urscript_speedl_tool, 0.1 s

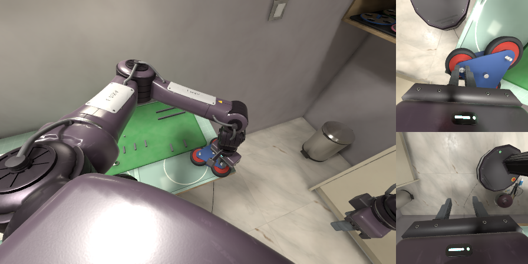R 408 502 55, -1 100 0, -91 0 -42, 50. L 101 620 281, 0 100 0, -66 0 75, 12. Base. Head 30 54. Camera 1475, 0 81 59, 100 0 0

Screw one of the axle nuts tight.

speedl(in_tool([0.000, 0.000, 0.000, 0.00, 0.00, 0.00]), a=5) # right
rq_move(139) # right
speedl(in_tool([0.000, 0.000, 0.000, -0.01, 0.01, 2.13]), a=5) # left
rq_move(255) # left
set_base([0.000, 0.000, 0.00])
set_head([0.00, 0.00])
